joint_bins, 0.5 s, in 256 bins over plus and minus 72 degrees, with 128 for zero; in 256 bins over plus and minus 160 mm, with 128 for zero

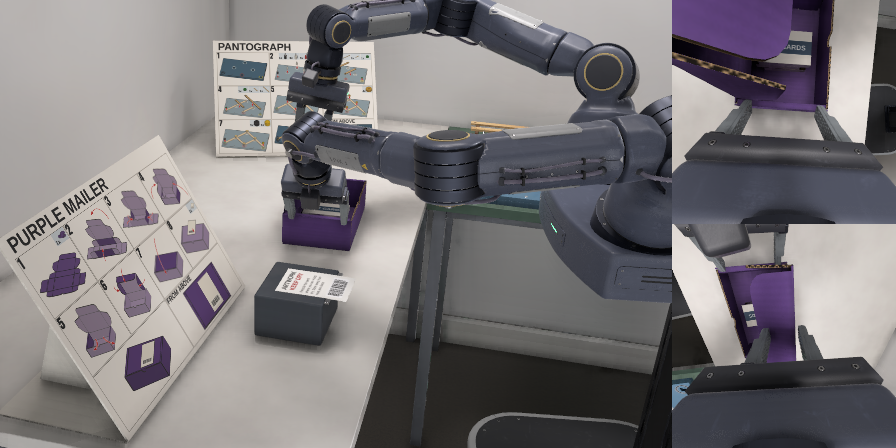R joints 23 67 63 69 -80 82 -45, 622 -166 191, 14 -1 -99, 99 -9 14, 40. L joints 13 91 64 58 -65 64 -59, 594 -63 75, -5 -51 -86, -99 11 0, 91. Torso joints 529. Base. Camera 495 1274 677, 4 -91 -42, -100 -7 4

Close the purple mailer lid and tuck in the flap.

142 121 123 171 106 104 161 93 128 128 128 128 128 128 128 212 127 128 128 128
